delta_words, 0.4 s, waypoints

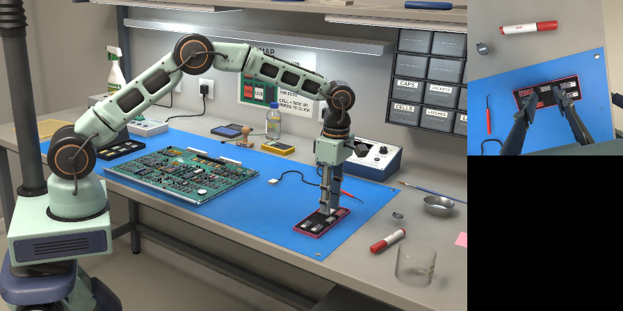R 255 559 1148, 1 100 1, -60 1 -80, 40. Base. Camera 617, 0 35 94, 100 -1 0

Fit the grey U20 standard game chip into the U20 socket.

R right 3 down 27 near 5 tipaway 0 B500500500
